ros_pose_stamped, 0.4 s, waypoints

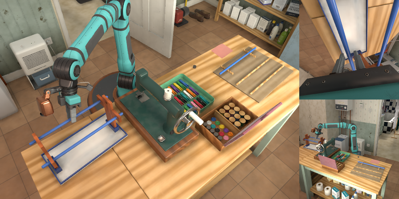R 273 -638 162, 15 -35 -92, 94 -24 24, 28. Camera 878 -945 996, -35 53 -77, 83 55 0
pose: {position: {x: 0.2731, y: -0.6382, z: 0.1623}, orientation: {x: 0.786, y: 0.587, z: -0.047, w: 0.189}}
gripper: {position: 0.0284}

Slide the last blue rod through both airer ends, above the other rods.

pose: {position: {x: 0.2900, y: -0.5776, z: 0.2295}, orientation: {x: 0.725, y: 0.661, z: -0.047, w: 0.190}}
gripper: {position: 0.0224}
